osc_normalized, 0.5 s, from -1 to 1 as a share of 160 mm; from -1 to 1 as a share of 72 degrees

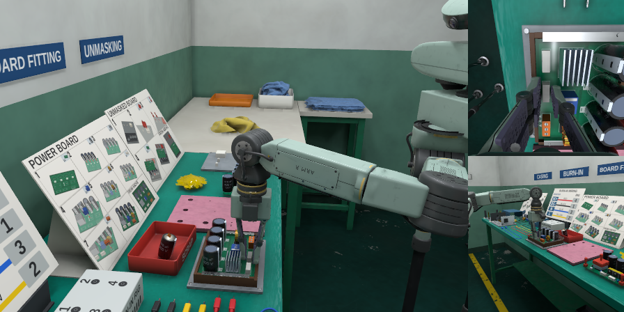R 712 35 44, 0 0 -100, 94 -35 0, 15. Base. Camera 952 814 543, -24 -92 -32, -97 24 1

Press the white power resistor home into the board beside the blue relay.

[0.000, 0.001, 0.404, 0.000, 0.000, 0.000, 0.08, 0.000, 0.000, 0.000]
